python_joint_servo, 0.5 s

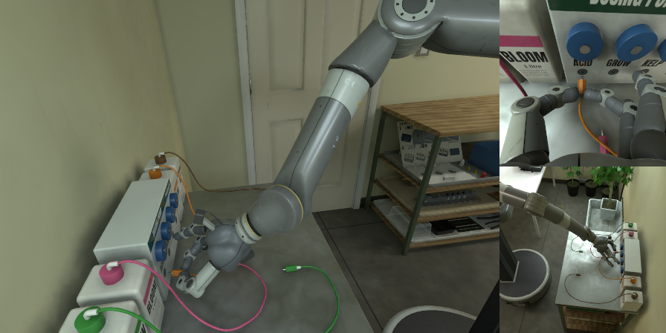R joints 34 76 31 83 19 -34 56, 860 -161 45, 81 -13 -58, -16 -99 0, 7, tips 0 -18 158, 30 94 177, 0 13 161, -30 93 177. Torso joints 914. Camera 769 263 509, -15 -87 -47, -98 21 -6
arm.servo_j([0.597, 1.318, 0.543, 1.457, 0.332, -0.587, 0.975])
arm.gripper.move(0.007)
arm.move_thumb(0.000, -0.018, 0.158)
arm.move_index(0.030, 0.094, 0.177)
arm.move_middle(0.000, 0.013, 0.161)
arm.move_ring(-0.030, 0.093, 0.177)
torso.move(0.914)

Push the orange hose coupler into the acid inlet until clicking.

arm.servo_j([0.605, 1.350, 0.567, 1.423, 0.292, -0.609, 0.989])
arm.gripper.move(0.000)
arm.move_thumb(0.000, -0.009, 0.153)
arm.move_middle(0.000, -0.002, 0.152)
